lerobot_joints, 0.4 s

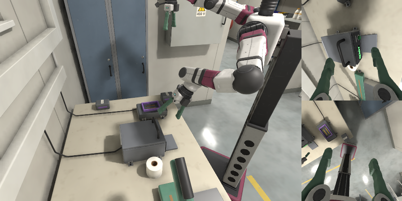R joints 107 2 15 -157 115 -154, 526 40 491, 0 0 -100, 0 -100 0, 100. L joints -25 79 123 -142 66 -4, 295 449 187, 38 34 -86, -55 -67 -50, 100. Torso joints 931. Camera 33 1034 700, 44 -70 -57, -84 -54 0
{"right_j1.pos": 107.4, "right_j2.pos": 1.9, "right_j3.pos": 14.7, "right_j4.pos": -156.5, "right_j5.pos": 115.0, "right_j6.pos": -154.0, "right_grip.pos": 100, "left_j1.pos": -24.7, "left_j2.pos": 78.7, "left_j3.pos": 122.9, "left_j4.pos": -142.0, "left_j5.pos": 66.3, "left_j6.pos": -4.2, "left_grip.pos": 100, "t1.pos": 930.9}

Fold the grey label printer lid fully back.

{"right_j1.pos": 107.9, "right_j2.pos": 1.9, "right_j3.pos": 13.5, "right_j4.pos": -156.5, "right_j5.pos": 114.4, "right_j6.pos": -154.2, "right_grip.pos": 100, "left_j1.pos": -30.0, "left_j2.pos": 75.3, "left_j3.pos": 123.4, "left_j4.pos": -147.2, "left_j5.pos": 65.1, "left_j6.pos": -8.9, "left_grip.pos": 100, "t1.pos": 930.9}
